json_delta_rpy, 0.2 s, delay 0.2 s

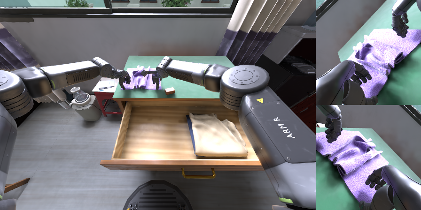R 726 13 185, 5 2 -100, 96 29 6, 40, tips 15 20 124, 21 74 125, 4 74 125, -12 75 122, -27 77 109. L 723 210 186, 6 -2 -100, -95 31 -6, 40, tips 15 -20 124, 21 -74 125, 4 -75 125, -13 -75 121, -28 -78 109. Base. Head 0 39. Camera 171 1 632, 65 0 -76, 0 -100 0

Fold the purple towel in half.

{"right": {"position": {"x": -0.5, "y": 0.8, "z": -3.4}}, "left": {"position": {"x": 0.5, "y": -0.1, "z": -3.0}}}
